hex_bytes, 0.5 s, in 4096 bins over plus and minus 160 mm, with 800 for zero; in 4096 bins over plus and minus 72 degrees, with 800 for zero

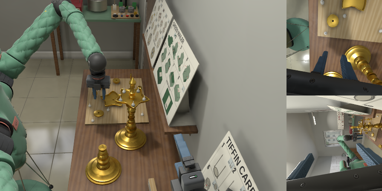R 123 553 499, -20 -7 98, 14 99 10, 110. L -178 873 1152, 1 100 5, 100 0 -2, 33. Camera 1087, 3 59 80, 100 -5 0

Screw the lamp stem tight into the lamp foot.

7FB7FC7FD800800800000E0292D8A683B7F3360B92
